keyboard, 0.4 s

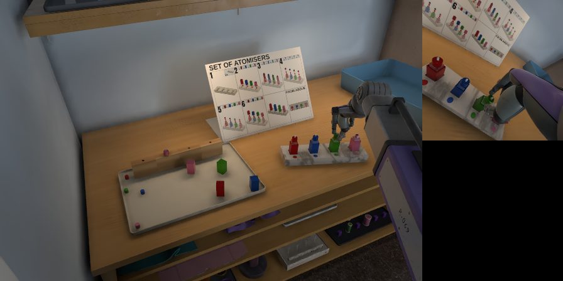R 393 571 824, 0 100 1, -3 -1 100, 8, tips 13 29 122, 17 67 123, 6 38 89, -9 32 81, -18 33 72. Base. Camera 1466, -3 57 82, 100 5 0

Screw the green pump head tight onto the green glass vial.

> x8 thumb -5 10 0 index 5 -9 -1
